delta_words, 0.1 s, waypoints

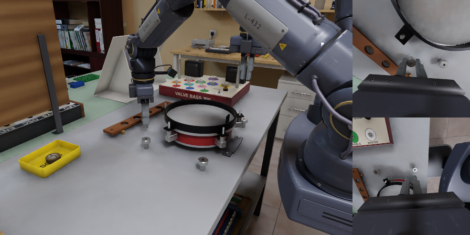R 227 198 790, 1 100 0, 87 -1 -50, 8. L -93 322 717, 1 100 0, 18 -1 -98, 23. Base. Camera 369, 0 40 91, 100 -1 0

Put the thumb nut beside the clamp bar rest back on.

R near 1 tipaway 0 open 1 L up 34 away 1 ccw 21 close 9 B500500500
